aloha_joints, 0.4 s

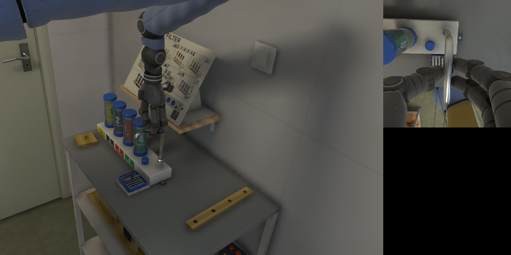R joints 101 38 -126 102 -62 5 -86, 740 -258 224, -4 -1 -100, -51 -86 3, 9, tips 0 -16 177, 15 16 178, -15 16 178. Torso joints 918. Base. Camera -124 -708 814, 81 28 -51, 37 -92 8
[1.770, 0.656, -2.191, 1.785, -1.082, 0.081, -1.508, 0.06, 0.000, -0.016, 0.177, 0.015, 0.016, 0.178, -0.015, 0.016, 0.178, 0.918, 0.000, 0.000, 0.000]

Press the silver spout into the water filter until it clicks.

[1.688, 0.648, -2.200, 1.754, -1.017, 0.002, -1.531, 0.15, 0.000, -0.024, 0.177, 0.015, 0.023, 0.178, -0.015, 0.023, 0.178, 0.918, 0.000, 0.000, 0.000]
